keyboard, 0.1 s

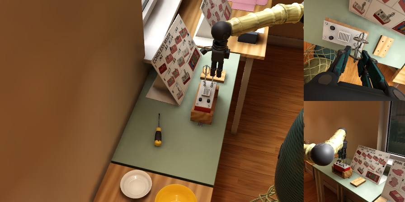R 267 1174 1250, 1 100 0, 28 0 96, 31. Base. Camera 1393, -3 74 67, 100 4 0

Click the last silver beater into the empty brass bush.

> f2 z10
